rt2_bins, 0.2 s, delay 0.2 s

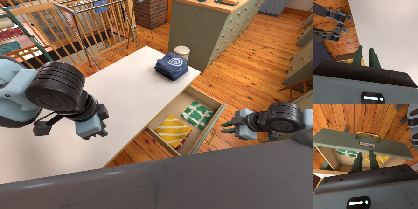R 337 -353 824, 26 24 -93, -88 46 -12, 20. L 350 152 951, 0 1 -100, 96 28 0, 20. Base. Head -8 55. Camera 182 -10 1309, 57 -8 -82, -14 -99 0

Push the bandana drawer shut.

0 121 124 110 137 132 107 208 128 128 128 128 128 128 208 128 128 128 128 128
